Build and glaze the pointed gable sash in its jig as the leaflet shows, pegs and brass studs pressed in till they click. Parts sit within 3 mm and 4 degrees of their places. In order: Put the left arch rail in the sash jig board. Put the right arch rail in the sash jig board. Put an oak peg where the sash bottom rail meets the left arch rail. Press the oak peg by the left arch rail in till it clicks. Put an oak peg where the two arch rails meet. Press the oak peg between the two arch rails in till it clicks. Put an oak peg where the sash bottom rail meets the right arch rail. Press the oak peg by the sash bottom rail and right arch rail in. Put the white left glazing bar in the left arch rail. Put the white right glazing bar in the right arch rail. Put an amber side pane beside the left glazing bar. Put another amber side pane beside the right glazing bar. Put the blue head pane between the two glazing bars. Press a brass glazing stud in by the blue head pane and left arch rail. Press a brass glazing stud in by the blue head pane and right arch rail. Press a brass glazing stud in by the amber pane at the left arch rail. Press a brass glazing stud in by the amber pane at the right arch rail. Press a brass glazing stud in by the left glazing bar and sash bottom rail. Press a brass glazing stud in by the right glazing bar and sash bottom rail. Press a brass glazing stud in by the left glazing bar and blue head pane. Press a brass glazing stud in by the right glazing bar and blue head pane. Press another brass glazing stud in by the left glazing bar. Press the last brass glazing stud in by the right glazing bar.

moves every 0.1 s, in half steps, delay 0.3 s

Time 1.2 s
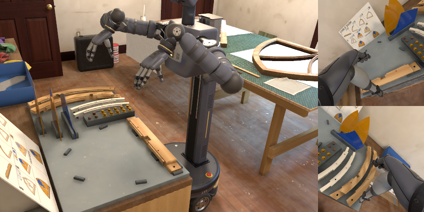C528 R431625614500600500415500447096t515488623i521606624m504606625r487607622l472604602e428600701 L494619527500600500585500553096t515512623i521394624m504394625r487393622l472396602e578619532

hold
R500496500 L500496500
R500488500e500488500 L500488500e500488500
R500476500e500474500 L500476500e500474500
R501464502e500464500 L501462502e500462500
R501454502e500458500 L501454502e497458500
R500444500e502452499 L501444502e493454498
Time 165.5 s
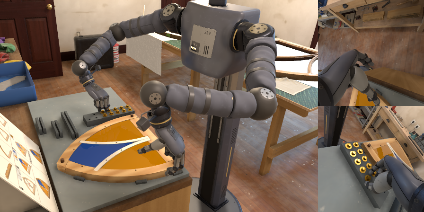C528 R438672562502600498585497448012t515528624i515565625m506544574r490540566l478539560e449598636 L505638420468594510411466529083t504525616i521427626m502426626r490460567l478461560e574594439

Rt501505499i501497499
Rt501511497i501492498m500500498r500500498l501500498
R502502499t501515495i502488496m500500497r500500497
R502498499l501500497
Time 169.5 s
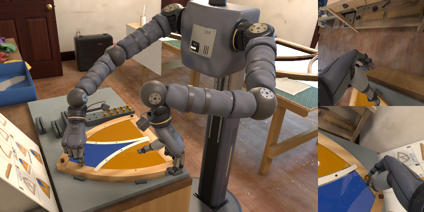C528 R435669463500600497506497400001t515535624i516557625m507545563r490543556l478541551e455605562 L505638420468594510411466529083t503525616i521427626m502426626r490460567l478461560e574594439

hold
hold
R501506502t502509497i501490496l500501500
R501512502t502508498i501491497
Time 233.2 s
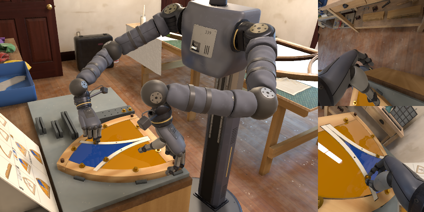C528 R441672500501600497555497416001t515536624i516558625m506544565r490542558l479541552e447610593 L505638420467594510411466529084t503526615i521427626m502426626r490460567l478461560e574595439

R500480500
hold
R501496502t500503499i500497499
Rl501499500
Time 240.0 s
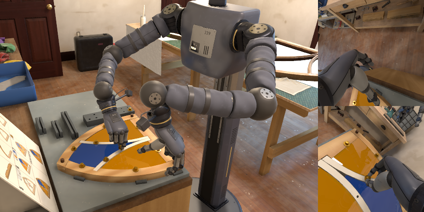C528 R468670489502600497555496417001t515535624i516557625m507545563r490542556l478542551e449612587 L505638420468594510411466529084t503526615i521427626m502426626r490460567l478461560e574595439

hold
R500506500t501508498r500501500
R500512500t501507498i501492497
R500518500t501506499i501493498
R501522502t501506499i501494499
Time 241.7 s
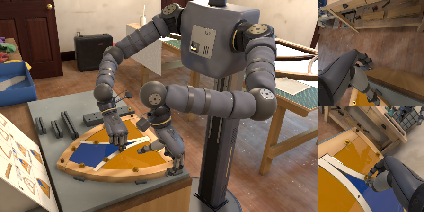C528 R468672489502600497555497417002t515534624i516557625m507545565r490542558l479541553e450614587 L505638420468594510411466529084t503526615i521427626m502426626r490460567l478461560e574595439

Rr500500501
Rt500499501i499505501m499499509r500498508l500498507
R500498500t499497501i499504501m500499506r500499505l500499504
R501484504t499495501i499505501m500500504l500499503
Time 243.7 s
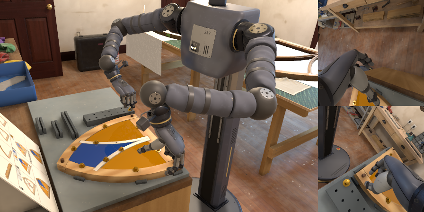C528 R470663559503600498582497442012t515528624i515565625m506544574r490541566l479539559e452594643 L505638420468594510411466529084t503526615i521427626m502426626r490460567l478461560e574594439

R499538508
R500522500
hold
hold
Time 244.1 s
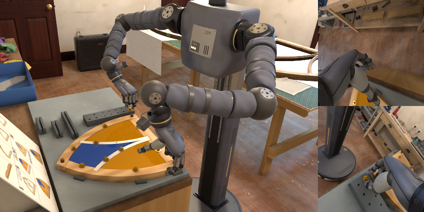C528 R470670570503600497585496447012t515528624i515565625m506544574r490541566l479539559e456589651 L505638420468594510411466529084t503526615i521427626m502426626r490460567l478461560e574594439

Rt500504500i500496500
R500502500
Rt500505500
Ri500496500
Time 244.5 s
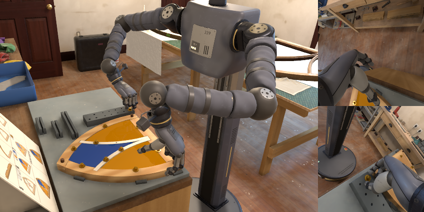C528 R470672570503600498585497447012t515528624i515565625m506544574r490541566l479539559e456591650 L505638420468594510411466529084t503526615i521427626m502426626r490460567l478461560e574594439

Rt500504500i500496500
Rt500505500
Rt500505500i500497500
Rt500502499
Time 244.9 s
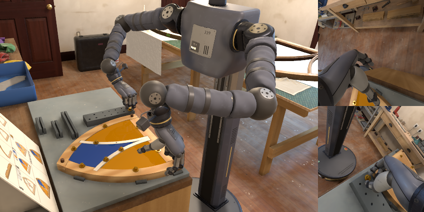C528 R470672570502600498585497447007t515530624i515561625m506544574r490541566l479539559e456590650 L505638420468594510411466529084t503526615i521427626m502426626r490460567l478461560e574594439

Rt501505498i501495498m500500499r500500499l500500499
Rt501509497i502491497m500500497r500500497l501500497
Rt501510497i502490496
R500502500t501510497m500500497r500500497
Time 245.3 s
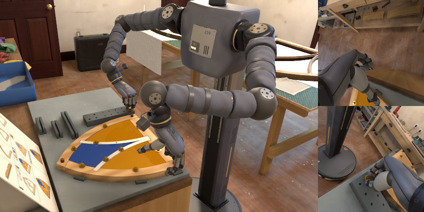C528 R470672570502600498585497447003t515533624i516559626m506544574r490541566l479539559e456590650 L505638420468594510411466529084t503526615i521427626m502426626r490460567l478461560e574594439

Rm500500497r500500497l501500498
Rm500500497l500500498
Rm500500497r499500497l500500498
Rm500500497r499500497l500500498
R500498500
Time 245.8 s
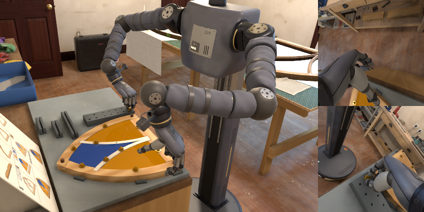C528 R470672570503600498585497447001t515535624i516557625m507544570r491541561l479539556e456591650 L505638420468594510411466529084t503526615i521427626m502426626r490460567l478461560e574594439

R500496500m500500497r500501497l500501498
R500490500
R500484500m500500497
R500480500m500501498r500501499l500501499
R500476500
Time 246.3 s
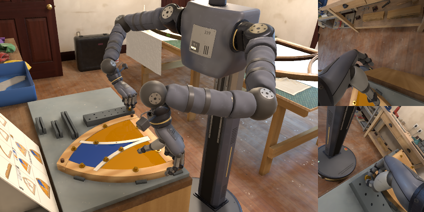C528 R470672570503600498585497447001t515535624i516557625m507544566r490540558l479539553e456591650 L505638420468594510411466529084t503526615i521427626m502426626r490460567l478461560e574594439

R500470497
R499464493t502510497r500501499l500501499
R497468469500506500500e488498484
R492480427502514499500
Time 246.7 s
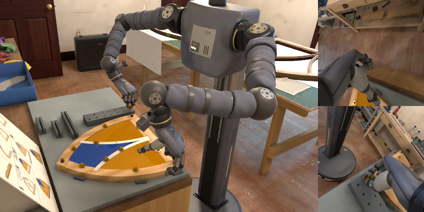C528 R470668570503600498585497447001t515535624i516557625m507545563r490542557l478541551e456589651 L505638420468594510411466529084t503526615i521427626m502426626r490460567l478461560e574594439

R488490391500520500500
R484498371500522500500
R484500363500524500500
R486498361500526500500
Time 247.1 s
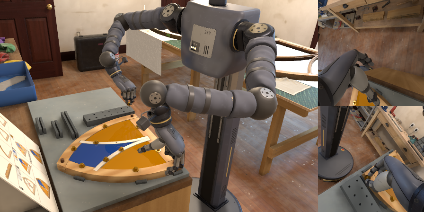C528 R469662565503600498583497445001t515535624i516557625m507545563r490543556l478542551e454589648 L505638420467594510411466529084t503526615i521427626m502426626r490460567l478461560e574594439

R486498361498526501500e479536391 Lt500499500
R484498363498526501500e484528387
R485504370498524501500e492524393 Lt500499501
R485512386498522501500 Lt500498501
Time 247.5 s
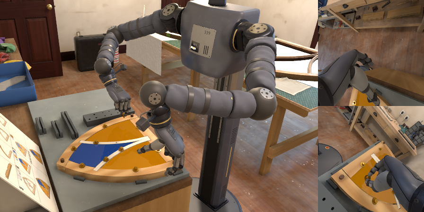C528 R465661534503600498571497430001t515535624i516557625m507545563r490543556l478542551e447601627 L505638420468594510411466529084t503526615i521427626m502426626r490460567l478461560e574594439

R490522418498516501500 Lt500499501
R496532461498508501500 Lt500503498
R499530490 Lt499503498
R498516501 Lt500503498
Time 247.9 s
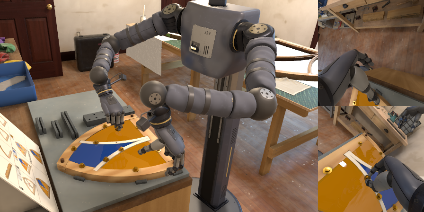C528 R462662506503600498558497419001t515535624i516557625m507545563r490543556l478542551e445607604 L505638420468594510411466529080t504522617i521427626m502426626r490460567l478461560e574595439

Lt500500501
Lt501498501
hold
Lt499504498
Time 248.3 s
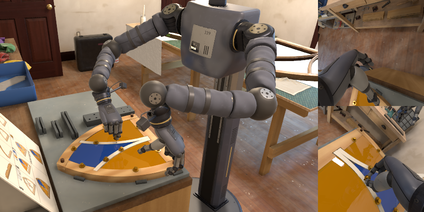C528 R462667501502600497555496417001t515535624i517557625m507545563r490543556l478542551e446610599 L505638420468594510411466529083t503525616i521427626m502426626r490460567l478461560e574595439

R502502499 Lt500502499
R502506499
R500510500 Lt500502499
R500512500 Lt500501500
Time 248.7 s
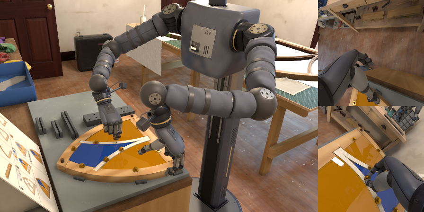C528 R461668501502600497555496417001t515535624i516557625m507545563r490543556l478542551e446610599 L505638420468594510411466529080t504522617i521427626m502426626r490460567l478461560e574595439

R500512500 Lt499500500
R501508502 Lt500501499
Lt499504498
hold
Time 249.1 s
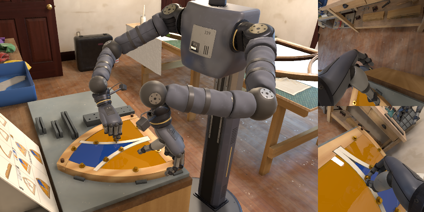C528 R461669501502600497555497417001t515535624i516557625m507545563r490543556l478542551e447611599 L505638420468594510411466529082t504524616i521427626m502426626r490460567l478461560e574595439

R500500500 Lt500501500
Lt500504498
R500504500t502508498i501493498
R500508500i500494498
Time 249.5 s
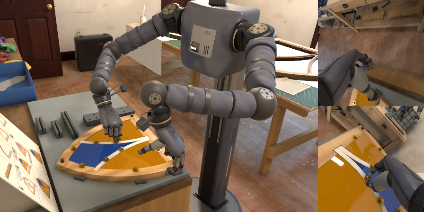C528 R462671501502600497555496417001t515535624i516557625m507545563r490543556l478542551e447611599 L505638420468594510411466529080t504522618i521427626m502426626r490460567l478461560e574595439

R500516500t501506498i500495498 Lt500503498
R500520500i500495499r500500501l501500501
R501526502i501496499m500500501
R500532503t500505499 Lt500499501
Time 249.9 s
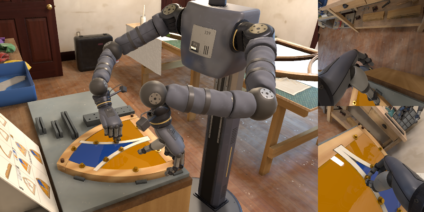C528 R462672501502600497555496417001t516535624i516557625m507545563r490543556l478542551e447612599 L505638420468594510411466529082t504524617i521427626m502426626r490460567l478461560e574595439

R500534503r500500501l500499501 Lt500498501
R500534503503500500500m500499501
R500528503t499505499m500499501l500499501 Lt500503498
R500514503m500500502r500500501 Lt500501499
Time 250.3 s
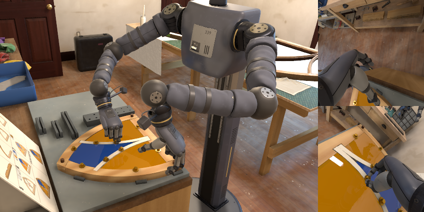C528 R462672501502600496555496417002t516534623i516557625m507545564r490543557l479542551e448612598 L505637421467594510411466529083t504525616i521427626m502426626r490460567l478461560e574594439

R500504503 Lt500499500
R500494503 Lt500498501
R500486503t500504499l501500501 Lt500498501
R501482502 Lt500498501
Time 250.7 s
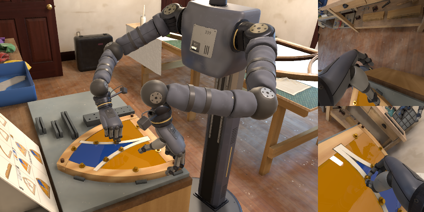C528 R462672501501600496555496416001t516534623i516557625m507544565r490542557l478541552e448612598 L505638421467594510411466529082t504524616i521427626m502426626r490460567l478461560e574595439

R500482500 Lt500499501
hold
hold
Rt499498502i499504502m499499508r500498508l500498506 Lt500502499
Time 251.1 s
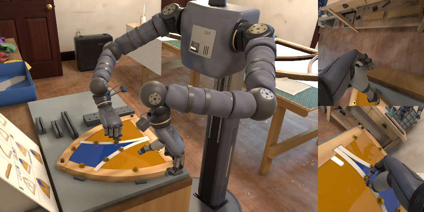C528 R462670501502600497555497417000t516535623i517556625m507545566r490542558l479541553e447611599 L505638420468594510411466529080t504522617i521427626m502426626r490460567l478461560e574595439

Rt499498501i499502501r500498507 Lt500503499
R503492503t499496501i499504501l500499505
R502476506t500489501i499511501m500500502e491484505
R504460520t500481501i499521501r500500501 Lt499505497
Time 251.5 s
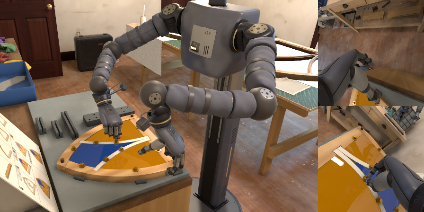C528 R461669501502600497555497417000t516537623i517554624m507544567r490542560l479540554e447611599 L505638420468594510411466529080t504522617i521427626m502426626r490460567l478461560e574595439

R510450545t500480500i499522500
R512448566
R514450578 Lt500501500
R517454583 Lt500499501
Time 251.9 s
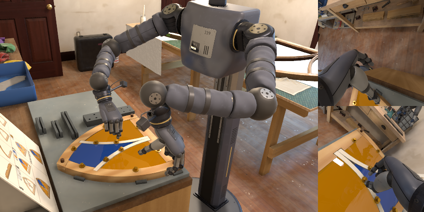C528 R462665503502600497555497417013t515527625i516566626m506544574r490540565l479539559e446608601 L505638420468594510411466529081t504523617i521427626m502426626r490460567l478461560e574594439

R517454581
R516456579 Lt499504498
R516458576 Lt499504498
R514464565
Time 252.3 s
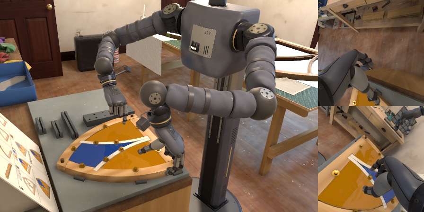C528 R465655516501600497555497417033t515514624i515580625m506544574r490540566l479539559e444602617 L505638420468594510411466529082t504524617i521427626m502426626r490460567l478461560e574595439

R509474547
R505484527
Lt500504498
Lt500504498
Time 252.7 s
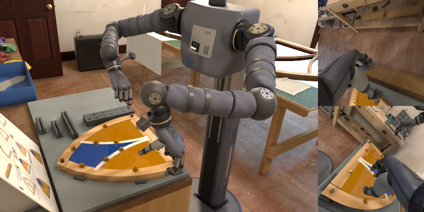C528 R468645534501600497555496416034t515513624i515580625m506544574r490540566l479539559e447594633 L505638420468594510411466529078t504520618i521427626m502426626r490460567l478461560e574595439

R500500500
hold
hold
hold
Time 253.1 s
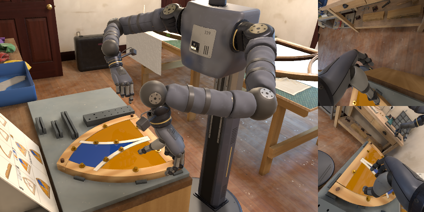C528 R469643538502600497555496417034t515513624i515580625m506544574r490540566l479539559e448592636 L505638420468594510411466529081t504523617i521427626m502426626r490460567l478461560e574595439

hold
hold
hold
R500500500
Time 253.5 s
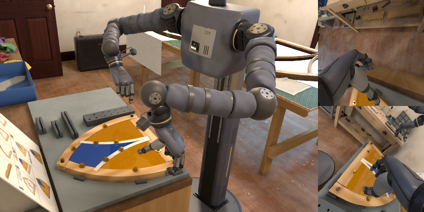C528 R469643538502600497555497417034t515513624i515580625m506544574r490540566l479539559e448592637 L505638420468594510411466529082t504524617i521427626m502426626r490460567l478461560e574595439

hold
hold
hold
hold
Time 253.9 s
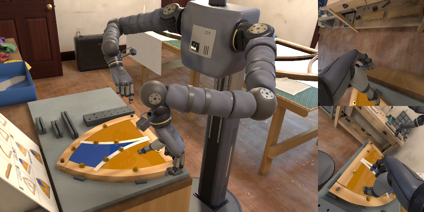C528 R469643538502600497555497417034t515513624i515580625m506544574r490540566l479539559e448592637 L505638420468594510411466529082t504524617i521427626m502426626r490460567l478461560e574595439

hold
hold
hold
hold
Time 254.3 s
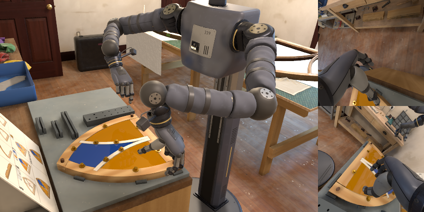C528 R469643538502600497555497417034t515513624i515580625m506544574r490540566l479539559e448592637 L505638420468594510411466529082t504524616i521427626m502426626r490460567l478461560e574595439

done
